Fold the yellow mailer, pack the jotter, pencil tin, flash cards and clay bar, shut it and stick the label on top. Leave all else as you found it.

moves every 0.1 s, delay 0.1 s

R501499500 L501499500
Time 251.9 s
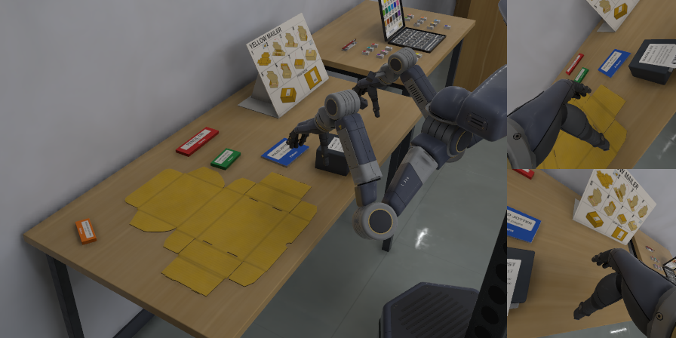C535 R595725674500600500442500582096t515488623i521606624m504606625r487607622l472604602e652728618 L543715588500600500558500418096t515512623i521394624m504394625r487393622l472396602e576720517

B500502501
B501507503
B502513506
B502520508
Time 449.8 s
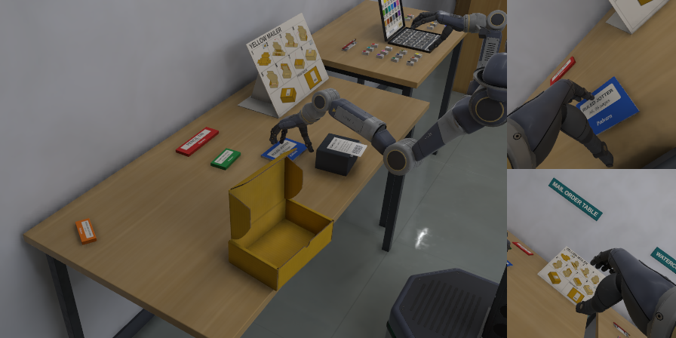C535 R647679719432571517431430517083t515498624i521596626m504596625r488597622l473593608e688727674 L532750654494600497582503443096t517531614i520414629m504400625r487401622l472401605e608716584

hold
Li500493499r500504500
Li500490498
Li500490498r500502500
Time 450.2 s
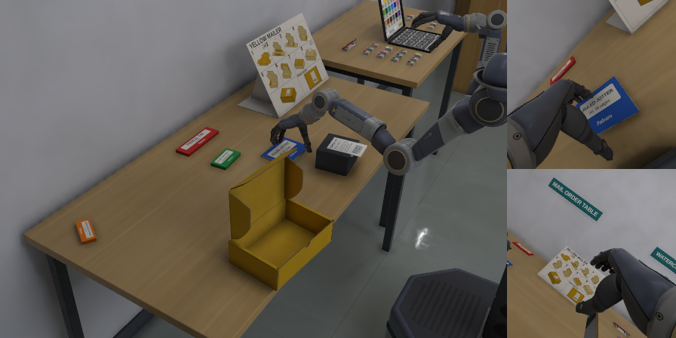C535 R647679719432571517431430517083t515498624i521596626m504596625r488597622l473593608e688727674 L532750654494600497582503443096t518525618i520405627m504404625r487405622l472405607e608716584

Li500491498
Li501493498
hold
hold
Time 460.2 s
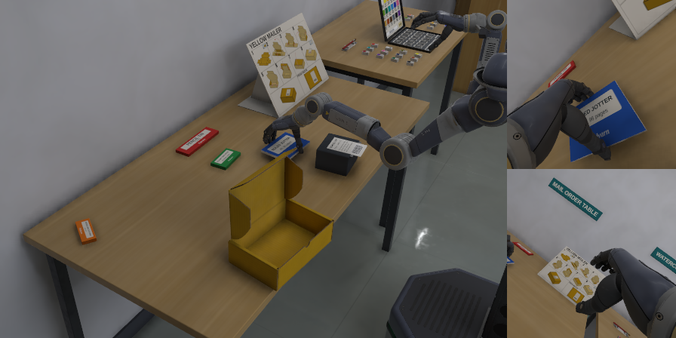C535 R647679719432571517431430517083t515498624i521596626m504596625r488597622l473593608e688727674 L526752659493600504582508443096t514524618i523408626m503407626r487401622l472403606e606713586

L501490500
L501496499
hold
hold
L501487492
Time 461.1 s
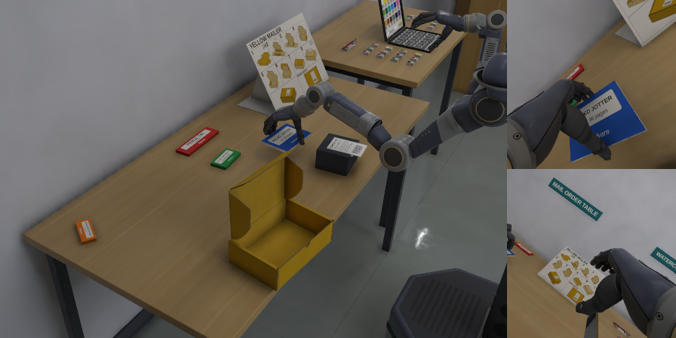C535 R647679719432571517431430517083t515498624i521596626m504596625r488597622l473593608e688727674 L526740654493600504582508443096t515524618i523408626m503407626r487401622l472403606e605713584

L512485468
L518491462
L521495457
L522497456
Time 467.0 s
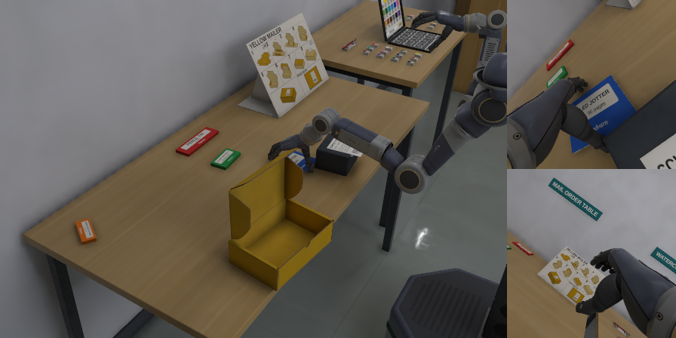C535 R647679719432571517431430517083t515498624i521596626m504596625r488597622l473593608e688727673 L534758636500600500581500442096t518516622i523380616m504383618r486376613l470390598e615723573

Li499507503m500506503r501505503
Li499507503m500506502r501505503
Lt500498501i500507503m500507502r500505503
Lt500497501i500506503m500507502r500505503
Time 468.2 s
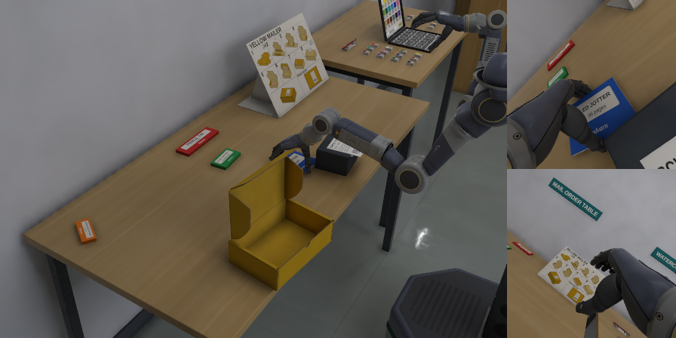C535 R647679719432571517431430517083t515498624i521596626m504596625r488597622l473593608e688727673 L534758636499600500581500442096t510513622i522397623m504397623r487389620l470392600e615723573

Lt499490502
Lt500491502
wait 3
L501500499
L501498499
L501495499
L499491498
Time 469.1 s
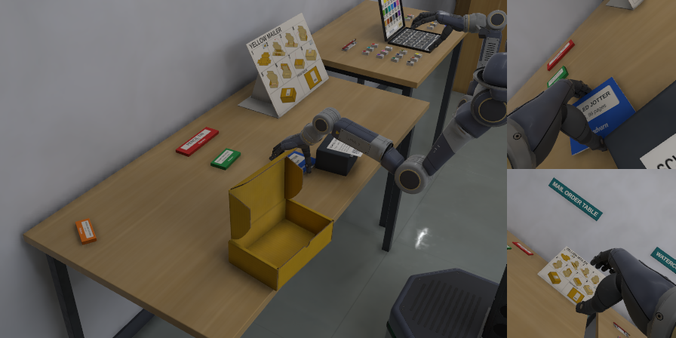C535 R647679719432571517431430517083t515498624i521596626m504596625r488597622l473593608e688727673 L534758636500600500581500442096t512512622i522396623m504396623r487389620l470392600e615723573

L496488496
L493487492
L491488488
L489490483
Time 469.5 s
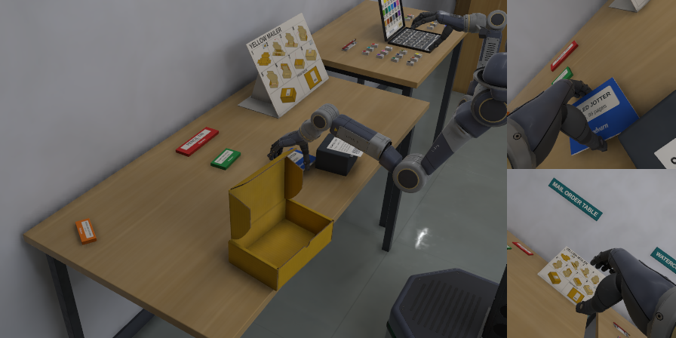C535 R647679719432571517431430517083t515498624i521596626m504596625r488597622l473593608e688727673 L532753633500600499581500442096t511512622i523397623m504396623r487389620l470392600e613723573

L489491479
L490492478
L491493479
L495495480
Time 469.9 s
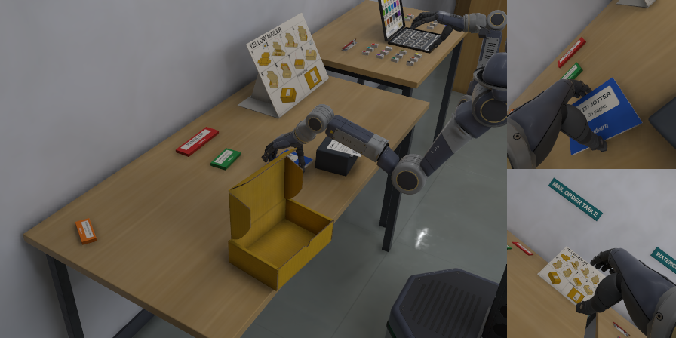C535 R647679719432571517431430517083t515498624i521596626m504596625r488597622l473593608e688727673 L527750624500600500581500442096t511512622i523397623m504396623r487389620l470392600e611722571

L500497482
L503498483
L503497484
L502498490
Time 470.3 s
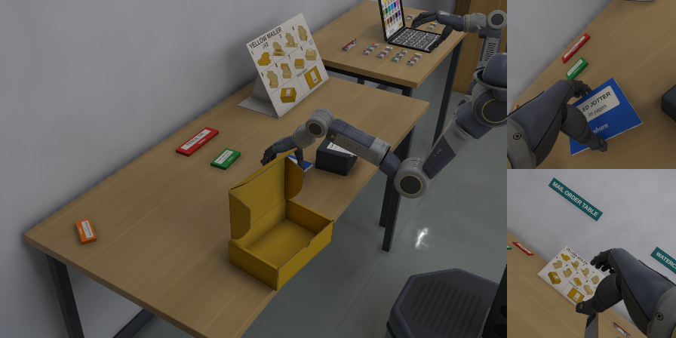C535 R647679719432571517431430517083t515498624i521596626m504596625r488597622l473593608e688727673 L527749617500600500581500442096t511512622i523397623m504396623r487389620l470392600e612723568

hold
hold
hold
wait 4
L506492495
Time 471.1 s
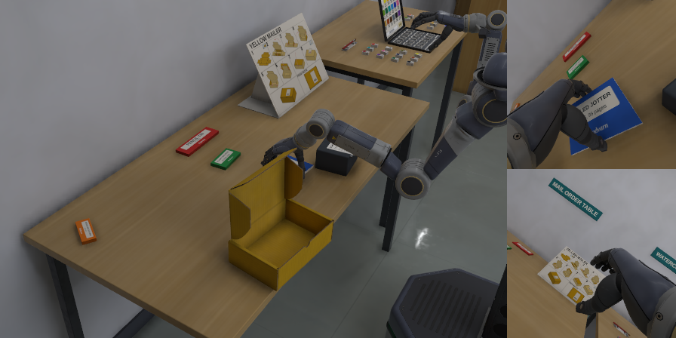C535 R647679719432571517431430517083t515498624i521596626m504596625r488597622l473593608e688727673 L527749615500600500581500442096t511512622i523397623m504396623r487389620l470392600e613723567

L511485489
L512483486
L512483487500501500500
L513484487
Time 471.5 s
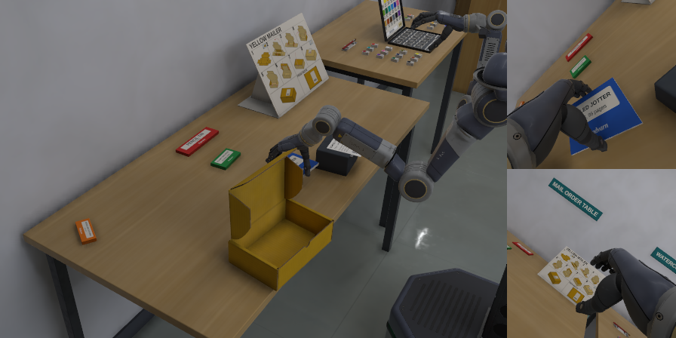C535 R647679719432571517431430517083t515498624i521596626m504596625r488597622l473593608e688727673 L532743611500600500581500441096t511512622i523397623m504396623r487389620l470392600e615725566

L514486485
L517490481500500500500
L520493478
L522494477500501500500
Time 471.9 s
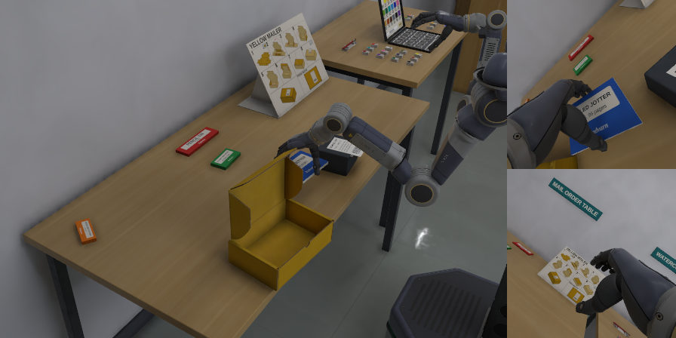C535 R647679719432571517431430517083t515498624i521596626m504596625r488597622l473593608e688727673 L540737603499600500581501441096t511512622i523397623m504396623r487389620l470392600e620727563

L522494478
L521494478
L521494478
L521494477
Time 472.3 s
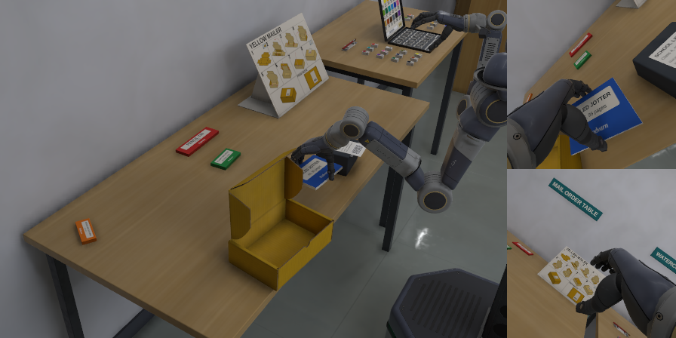C535 R647679719432571517431430517083t515498624i521596626m504596625r488597622l473593608e688727673 L548735594499600500580501440096t511512622i523397623m504396623r487389620l470392600e626730560

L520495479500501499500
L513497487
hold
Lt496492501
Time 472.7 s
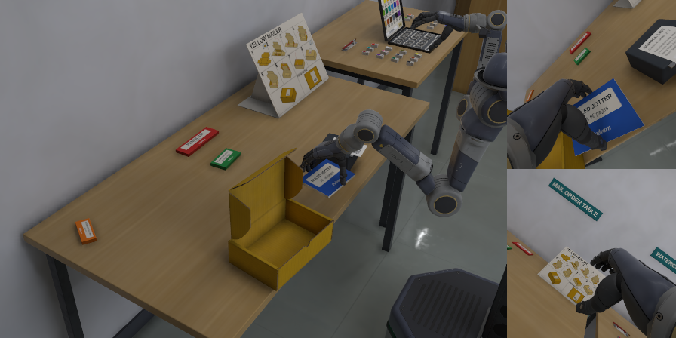C535 R647679719432571517431430517083t515498624i521596626m504596625r488597622l473593608e688727673 L555734587500600500580500440091t511507623i523401625m504401624r487389620l470392600e632731559

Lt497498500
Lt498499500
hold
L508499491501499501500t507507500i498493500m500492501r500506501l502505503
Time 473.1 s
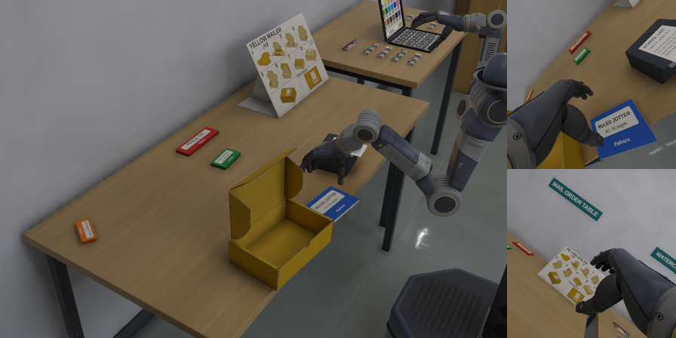C535 R647679719432571517431430517083t515498624i521596626m504596625r488597622l473593608e688727673 L555734587500600500580500440085t508503624i523404625m504403624r487389620l470392600e632731559

L521499475502498503500t507515496i498484496m500484498r500498498l502498498
L530499465503496504500t506519493i499478489m500477491r500488491l501489491
L532499463503496504500t501521488i500479487m500480488r501483488l499484486
L529500462502497503500t499516488i500488491
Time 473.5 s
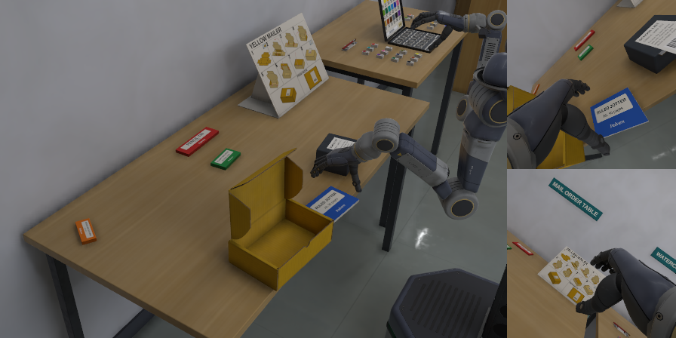C535 R647679719432571517431430517083t515498624i521596626m504596625r488597622l473593608e688727673 L564733577495600503582506443096t515521619i521385619m504384619r487383615l471386595e642733558

L524501461502497502500i500491493m500491493r500491493
L516501459502498502500t500504496l499497496
L505501455t501502499
L498502453t501501499
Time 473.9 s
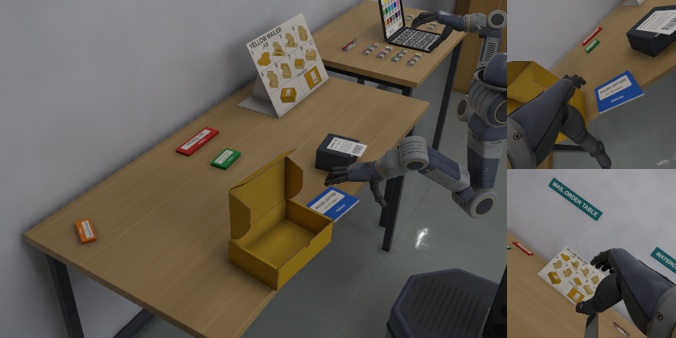C535 R648679719432571517431430517083t515498624i521596626m504596625r488597622l473593608e688727673 L573734557490599506584511446096t514534609i521373609m504372610r487371606l471379588e652733560

L496502452
L496503453
L495504454
L493506456
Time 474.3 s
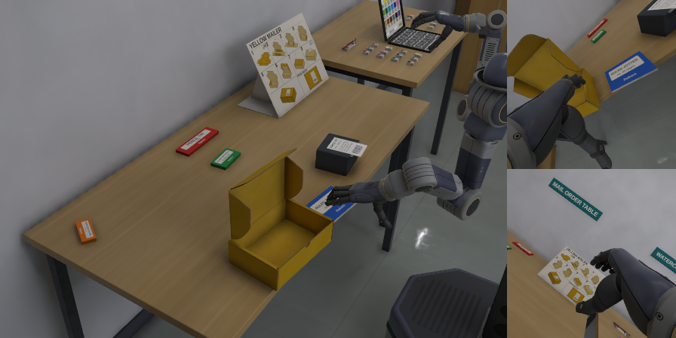C535 R647679719432571517431430517083t515498624i521596626m504596625r488597622l473593608e688727673 L571735538491599506583511446096t515534608i521373609m504372610r487371606l471379588e643733557

L491510459
L491512460
L490512460
L491515467499499500500
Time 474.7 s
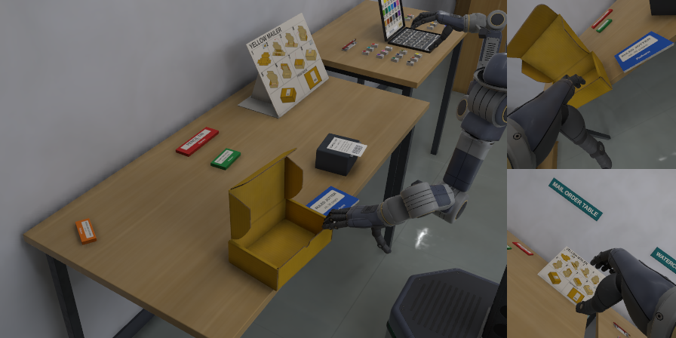C535 R647679719432571517431430517083t515498624i521596626m504596625r488597622l473593608e688727673 L567740520491599506583511446096t515534608i521373609m504372610r487371606l471379588e632731551

L492520479
L492524489
L492527495
L492522500
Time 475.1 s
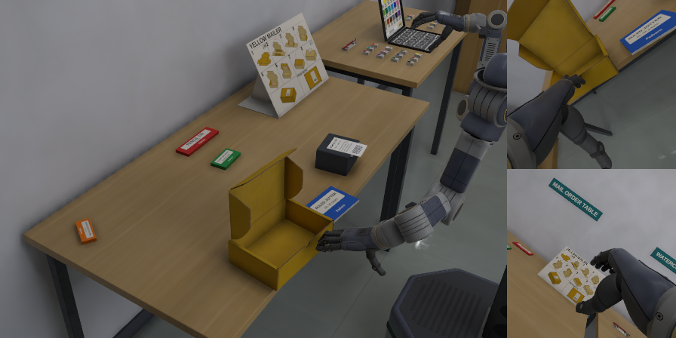C535 R647679719432571517431430517083t515498624i521596626m504596625r488597622l473593608e688727673 L563749511491599506584511447096t515534608i521373609m504372610r487371606l471379588e628730547

L491512505
L489505507
L488502508
L488500509
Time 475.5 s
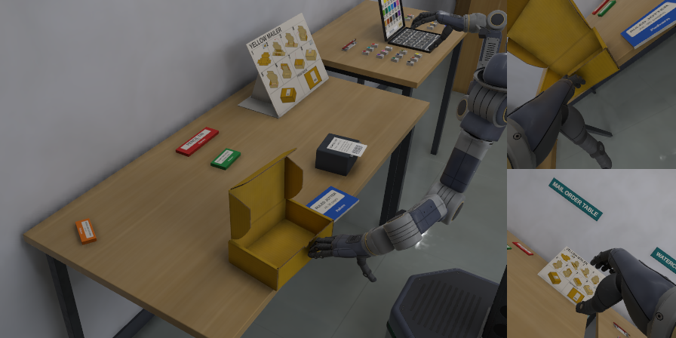C535 R647679719432571517431430517083t515498624i521596626m504596625r488597622l473593608e688727673 L558755514491599506584510447096t515534608i521373609m504372610r487371606l471379588e628730549

L488499509
L488499509
L488499509
L488499508
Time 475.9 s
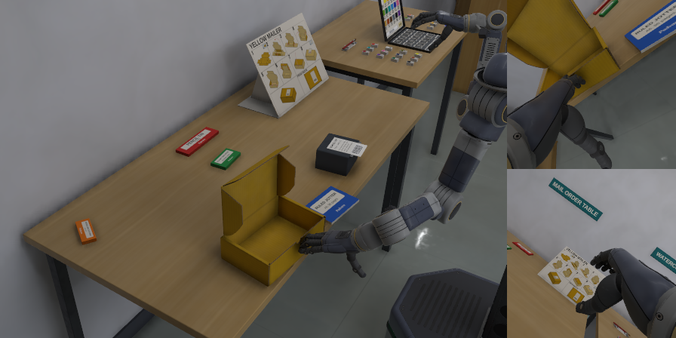C535 R647679719432571517431430517083t515498624i521596626m504596625r488597622l473593608e688727673 L553755517491599506584510447096t515534608i521373609m504372610r487371606l471379588e627730549

L487499508
L487499508
L488499508
L489499509
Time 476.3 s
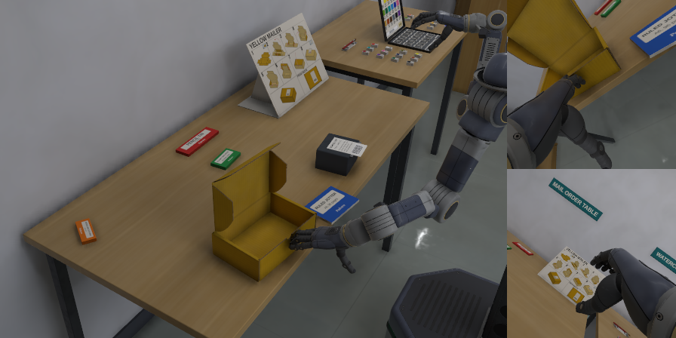C535 R647679719432571517431430517083t515498624i521596626m504596625r488597622l473593608e688727673 L547755521491599506584510447096t515534608i521373609m504372610r487371606l471379588e625729549

L488499509e497499498
L491499507
L496499503
hold
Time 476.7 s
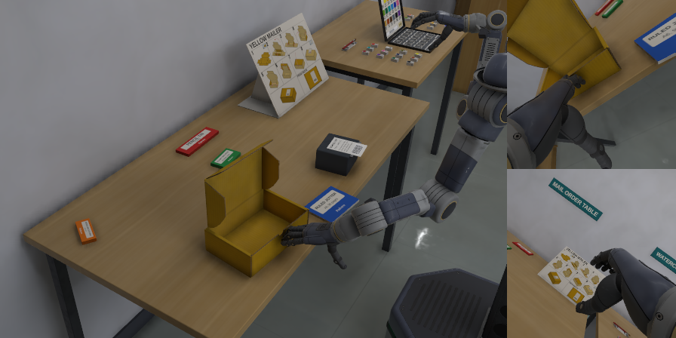C535 R647679719432571517431430517083t515498624i521596626m504596625r488597622l473593608e688727673 L542755524491599506584510447096t515534608i521373609m504372610r487371606l471379588e624728549

hold
hold
L511497497
L521494496
L526493504
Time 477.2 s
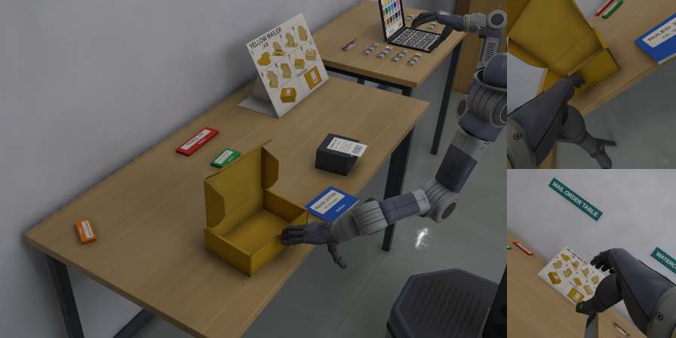C535 R647679719432571517431430517083t515498624i521596626m504596625r488597622l473593608e688727673 L543754524491599505584510447096t515534608i521373609m504372610r487371606l471379588e624729549

L527492516
L528492528
L529492536
L529492539
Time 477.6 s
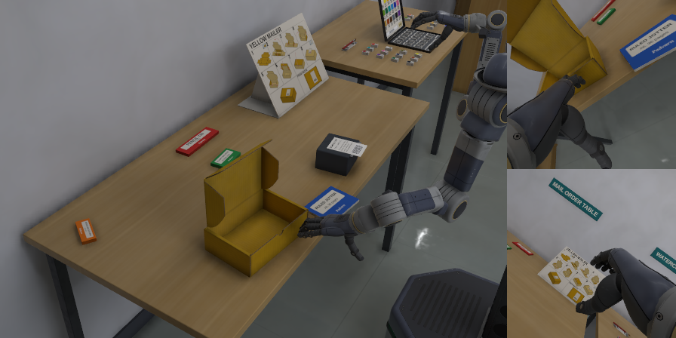C535 R647679719432571517431430517083t515498624i521596626m504596625r488597622l473593608e688727673 L555751530491599505584511447096t515534608i521373609m504372610r487371606l471379588e634732554

L527492538
L521493538500501499500
L512495539500502498500
L502498539500504498500
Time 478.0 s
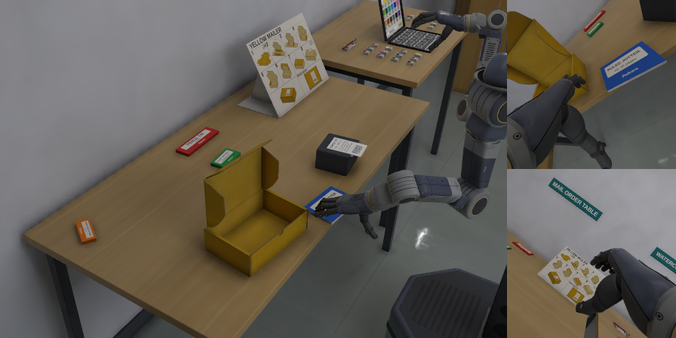C535 R647679719432571517431430517083t515498624i521596626m504596625r488597622l473593608e688727673 L566747550492600505584510446096t515534608i521373609m504372610r487371606l471379588e652733560

L495499539499505498500
L492499539498504498500
L492499539499504498500
L492499539499505498500
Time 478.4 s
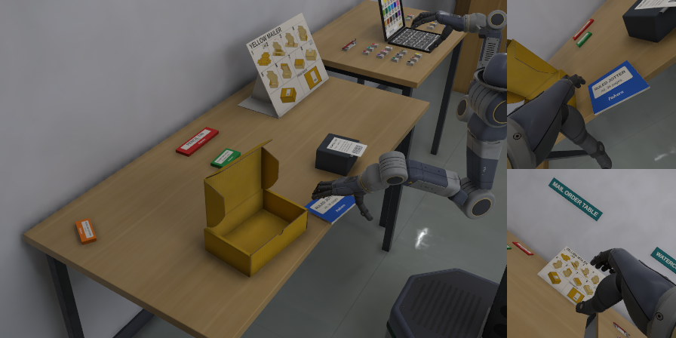C535 R647679719432571517431430517083t515498624i521596626m504596625r488597622l473593608e688727673 L564747568495600503580505441096t515534608i521373609m504372610r487371606l471379588e651733559

L493500537499504498500
L495506528499503499500
L497511517
L499508507500501500500
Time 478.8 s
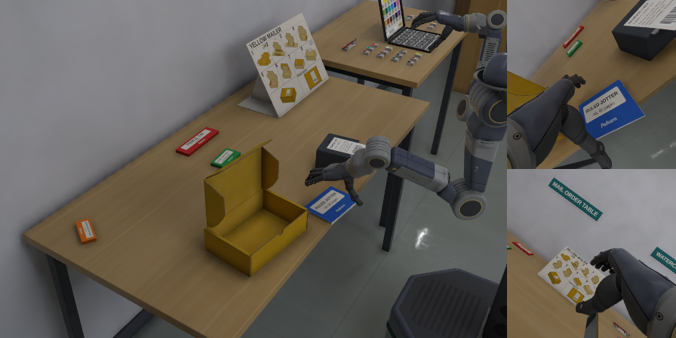C535 R647679719432571517431430517083t515498624i521596626m504596625r488597622l473593608e688727673 L561748581498600501577502436096t515534608i521373609m504372610r487371606l471379588e648733558

L501503501
hold
hold
hold
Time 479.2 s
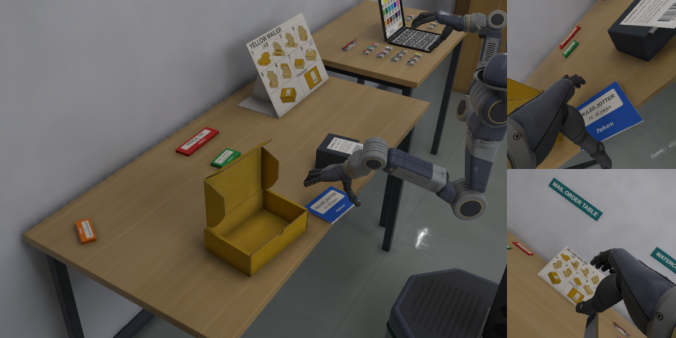C535 R647679719432571517431430517083t515498624i521596626m504596625r488597622l473593608e688727673 L561750583498600501576502436096t515534608i521373609m504372610r487371606l471379588e648733558

hold
Lt504496505
Lt505488510
Lt505485511
Lt505485509
Lt501489506
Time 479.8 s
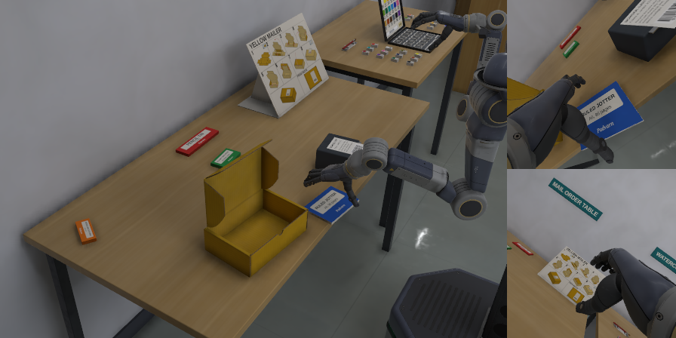C535 R647679719432571517431430517083t515498624i521596626m504596625r488597622l473593608e688727673 L561750583498600501577502436096t520524617i521373609m504372610r487371606l471379588e648733558

Lt497493503
Lt493496501
hold
hold
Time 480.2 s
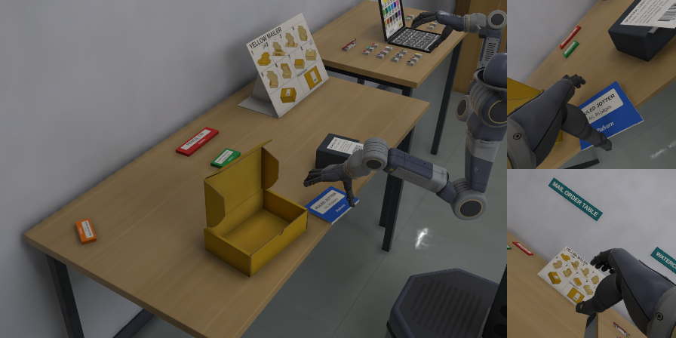C535 R647679719432571517431430517083t515498624i521596626m504596625r488597622l473593608e688727673 L561750583498600501576502436096t518513623i521373609m504372610r487371606l471379588e648733558

hold
L500507500t501500500
L501514501501501501500
L501514501
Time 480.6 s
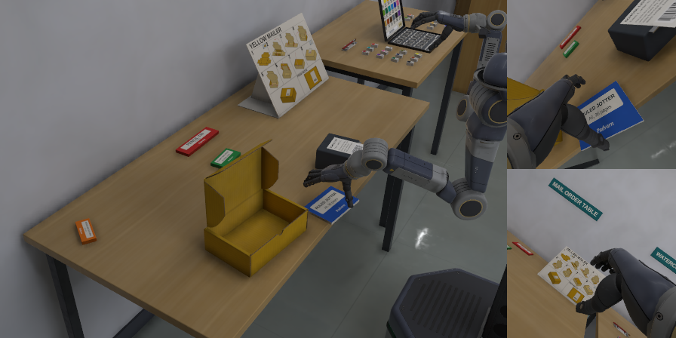C535 R647679719432571517431430517083t515498624i521596626m504596625r488597622l473593608e688727673 L561752583498600501577502436096t515512623i521373609m504372610r487371606l471379588e649733558

L501512500
L501510500
L501508500
L501504499
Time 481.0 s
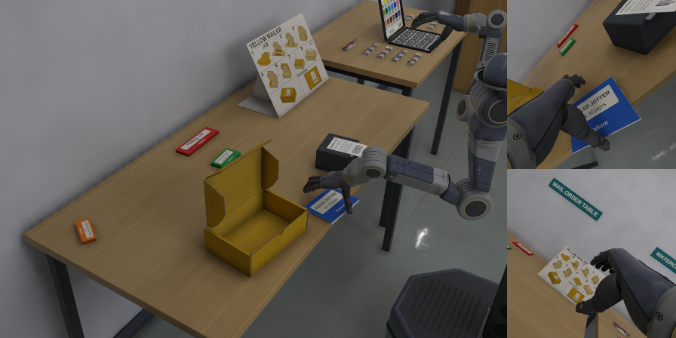C535 R647679719432571517431430517083t515498624i521596626m504596625r488597622l473593608e688727673 L561757583498600502576503435096t516512623i521373609m504372610r487371606l471379588e652733558

hold
hold
hold
L500500500i501503503m500503504r499503504l496505506
Lm500504504l498506507
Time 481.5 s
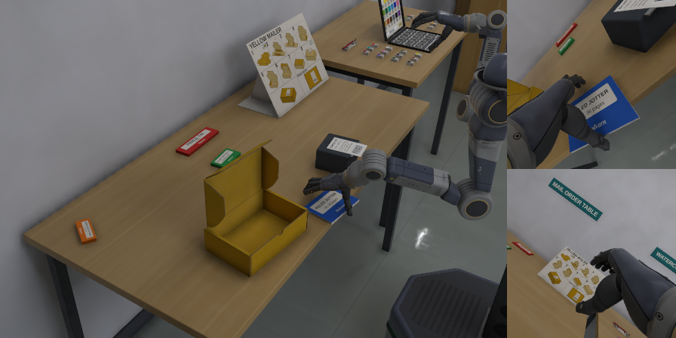C535 R647679719432571517431430517083t515498624i521596626m504596625r488597622l473593608e688727673 L561759583497600502576503435096t516512623i521373609m504372610r487371606l470379588e652733558

Li501503503m500505504l499506506
Li500504504m500506504r500503503l501506505
Li500505503m500506503r500503503l501504504
Li500506504m500506503r500503503l501505504
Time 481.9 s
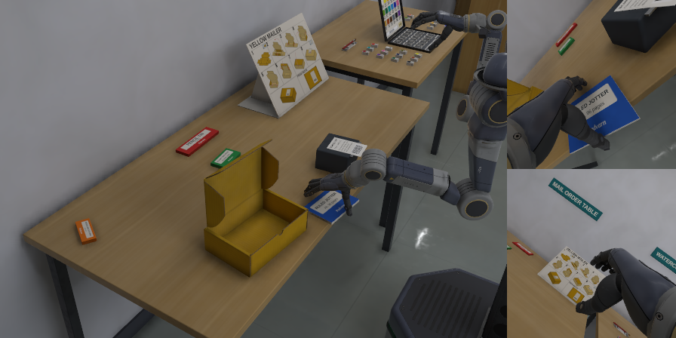C535 R647679719432571517431430517083t515498624i521596626m504596625r488597622l473593608e688727673 L561759584497600502576503435096t516512623i522377614m504378616r487375611l469388597e652733558

Li500507504m500507503r500503503l501504503
Lt499500500i500506503m500506503r500504503
Lt499499501i500507504m500506503r500505503
Li500507503m500506503r500506504
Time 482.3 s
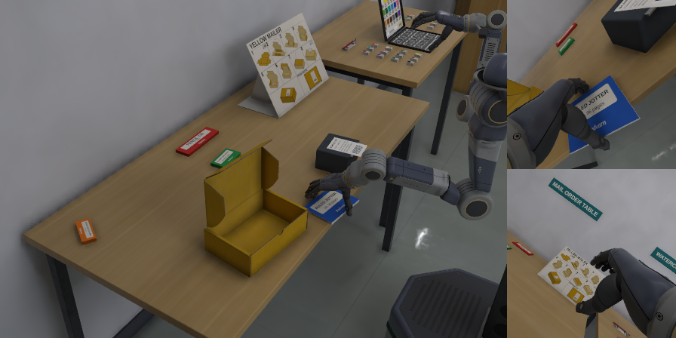C535 R647679719432571517431430517083t515498624i521596626m504596625r488597622l473593608e688727673 L561759584497600502576503435096t515512623i522385618m504386620r487379615l470392600e652733558

Lt500500501i499507503m500507503r500505503
Li499508503m500507502r500506503
Lt499498500i499504502m500505503r500505502
L501500499t494494500i500510502m500510501
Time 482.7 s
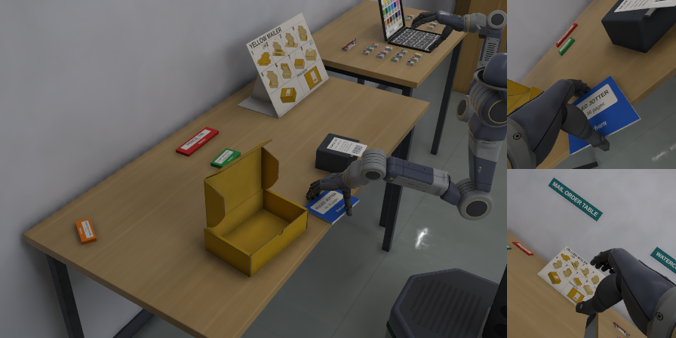C535 R647679719432571517431430517083t515498624i521596626m504596625r488597622l473593608e688727673 L561759584497600502576504435096t515513623i521393622m504393622r487386619l470392600e652733558

Lt491493500i501510502m499510501
Lm499509501
Lt496492502i501505502m499506501
Lt501491502i500504501
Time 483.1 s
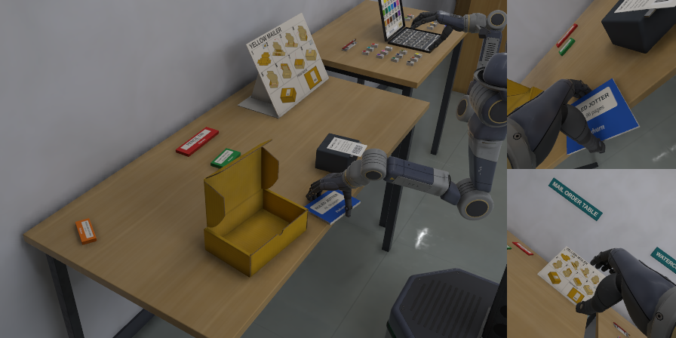C535 R647679719432571517431430517083t515498624i521596626m504596625r488597622l473593608e688727673 L561758584497600503576504435096t507513621i522397623m504396623r487389620l470392600e652733558

Lt503491503
Lt505492503i499504501
Lt505493502m499506501
hold
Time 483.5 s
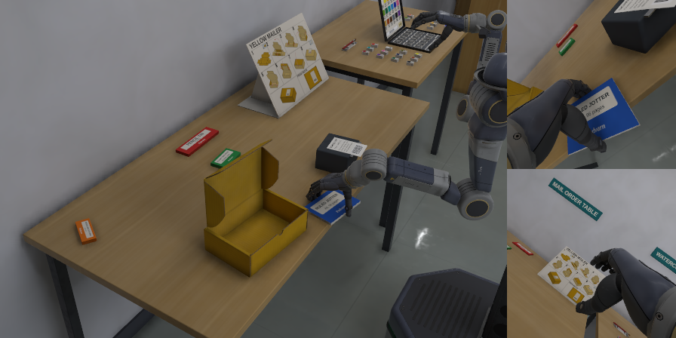C535 R647679719432571517431430517083t515498624i521596626m504596625r488597622l473593608e688727673 L561758584497600503576504435096t510513622i522396623m503395623r487389620l470392600e652733558

hold
hold
L500500499
L500497499
L499493500
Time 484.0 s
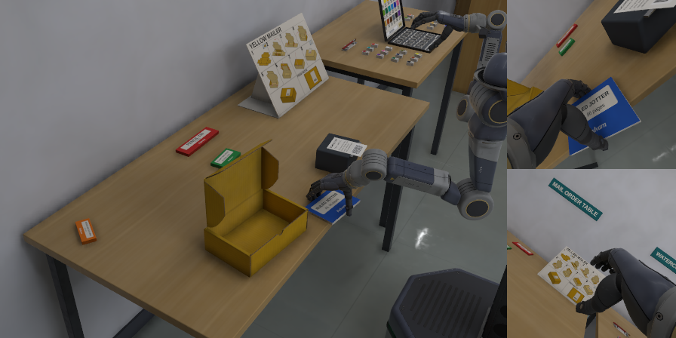C535 R647679719432571517431430517083t515498624i521596626m504596625r488597622l473593608e688727673 L561758584497600502576504435096t513511623i521395623m503395623r487389620l470392600e652733558

L496488503t494493501
L492484505t490492500
L489481507
L487480507t495492501
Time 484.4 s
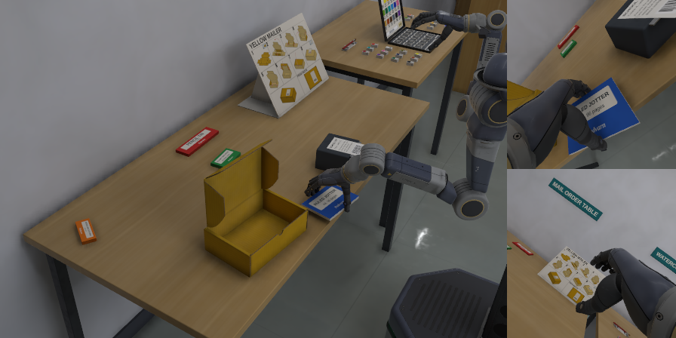C535 R647679719432571517431430517083t515498624i521596626m504596625r488597622l473593608e688727673 L559754585497600502576503435096t509511622i521395623m503395623r487389620l470392600e648733558

L485478507t500493502
L484475507t503493502
L485474505
L487476502
